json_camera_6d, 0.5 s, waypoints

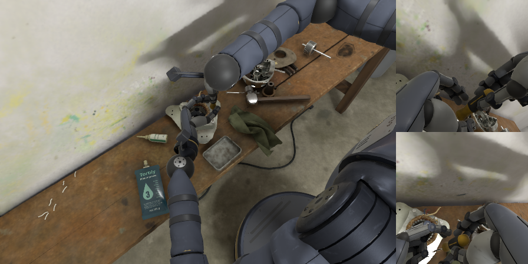R 43 -106 761, 3 53 85, 5 -85 53, 14, tips 15 32 124, 24 60 125, 6 62 125, -10 42 56, -22 41 51. L 39 -82 796, 77 -51 38, 64 64 -42, 29, tips 15 -25 125, 23 -69 125, 7 -69 125, -10 -40 66, -22 -39 60. Base. Camera 783, -3 -53 -85
{"right": {"position": [0.043, -0.106, 0.761], "rotation": [-0.999, -0.025, 0.048, 0.046, -0.849, 0.526], "gripper": 0.014, "thumb": [0.015, 0.032, 0.124], "index": [0.024, 0.060, 0.125], "middle": [0.006, 0.062, 0.125], "ring": [-0.010, 0.042, 0.056], "little": [-0.022, 0.041, 0.051]}, "left": {"position": [0.039, -0.082, 0.796], "rotation": [0.026, -0.568, -0.822, 0.637, 0.644, -0.424], "gripper": 0.029, "thumb": [0.015, -0.025, 0.125], "index": [0.023, -0.069, 0.125], "middle": [0.007, -0.069, 0.125], "ring": [-0.010, -0.040, 0.066], "little": [-0.022, -0.039, 0.060]}, "base": [0.000, 0.000, 0.000]}

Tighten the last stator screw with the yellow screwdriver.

{"right": {"position": [0.043, -0.106, 0.761], "rotation": [-0.999, -0.023, 0.048, 0.045, -0.849, 0.526], "gripper": 0.000, "thumb": [0.016, 0.042, 0.122], "index": [0.023, 0.054, 0.123], "middle": [0.006, 0.057, 0.123], "ring": [-0.011, 0.042, 0.056], "little": [-0.021, 0.041, 0.051]}, "left": {"position": [0.039, -0.082, 0.796], "rotation": [0.027, -0.570, -0.821, 0.636, 0.644, -0.425], "gripper": 0.016, "thumb": [0.015, -0.029, 0.124], "index": [0.023, -0.060, 0.125], "middle": [0.007, -0.060, 0.125], "ring": [-0.010, -0.040, 0.066], "little": [-0.021, -0.039, 0.060]}, "base": [0.000, 0.000, 0.000]}
